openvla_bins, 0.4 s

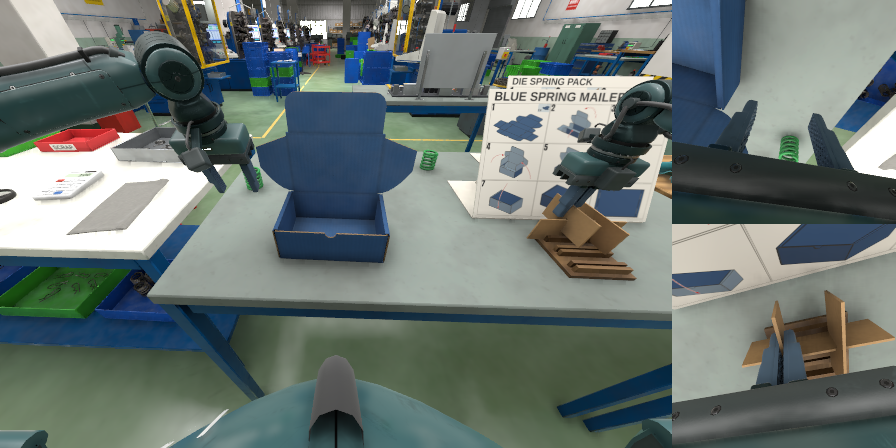R 492 -29 483, -1 76 65, 100 5 -4, 3. L -198 -78 451, 4 55 83, -100 2 3, 58. Base. Head 0 40. Camera 361, 0 -76 -65

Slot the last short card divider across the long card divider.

128 127 127 128 128 128 59 128 128 128 128 128 128 135 128 128 128 128 128
